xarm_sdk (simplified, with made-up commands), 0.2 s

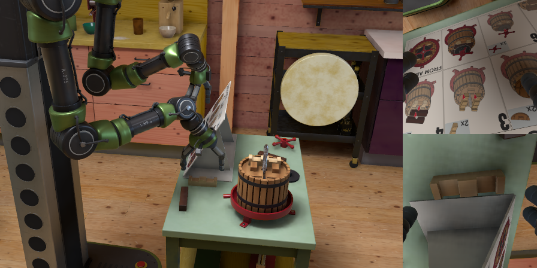R 397 90 77, -2 17 -98, -100 -7 1, 109, tips 0 -64 145, 12 63 147, -12 63 147. L 349 282 213, 0 -1 -100, 35 94 -1, 106, tips 0 62 145, 12 -61 147, -12 -61 147. Base. Camera 606 -1233 856, -14 89 -44, 99 17 2
right.set_servo_cartesian([397.3, 90.1, 76.6, 179.6, 10.0, -85.8])
right.set_gripper_position(737)
right.move_thumb(0.0, -63.8, 145.3)
right.move_index(11.5, 62.5, 146.8)
right.move_middle(-11.5, 62.5, 146.8)
left.set_servo_cartesian([349.2, 281.7, 213.2, -179.4, 0.3, 159.6])
left.set_gripper_position(713)
left.move_thumb(0.0, 62.2, 145.1)
left.move_index(11.5, -60.7, 146.9)
left.move_middle(-11.5, -60.7, 146.8)
base.move(0.0, 0.0, 0.0)

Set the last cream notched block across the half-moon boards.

right.set_servo_cartesian([398.9, 93.3, 70.3, 179.8, 10.4, -85.6])
right.set_gripper_position(732)
right.move_thumb(0.0, -63.5, 145.2)
right.move_index(11.5, 62.3, 146.6)
right.move_middle(-11.5, 62.3, 146.6)
left.set_servo_cartesian([337.5, 299.1, 187.4, -179.9, 0.0, 164.6])
left.set_gripper_position(717)
left.move_thumb(0.0, 62.5, 145.0)
left.move_index(11.5, -61.0, 146.8)
left.move_middle(-11.5, -60.5, 146.7)
base.move(0.0, 0.1, 0.0)
